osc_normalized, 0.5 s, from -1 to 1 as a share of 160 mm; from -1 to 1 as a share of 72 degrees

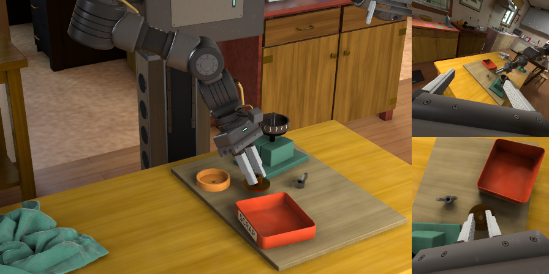R 621 -118 55, 43 24 -87, 49 -87 0, 25. L 490 330 304, 66 -69 -30, -69 -71 11, 110. Base. Camera 1750 -778 812, -80 38 -45, 43 90 0

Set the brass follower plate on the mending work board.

[0.002, -0.005, -0.112, 0.000, 0.000, 0.000, 0.66, 0.000, 0.000, 0.000, 0.000, 0.000, 0.000, -1.00, 0.000, 0.000, 0.000]
